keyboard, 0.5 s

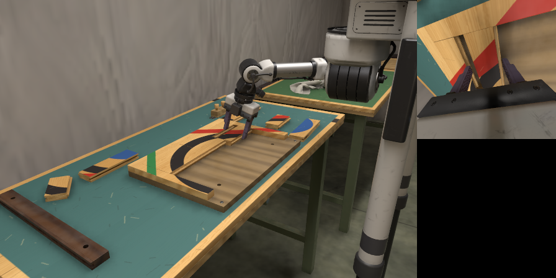R 82 442 1119, -20 97 15, 78 25 -57, 68. Base. Camera 488, -1 39 92, 100 3 0

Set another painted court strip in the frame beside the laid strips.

> a18 w12
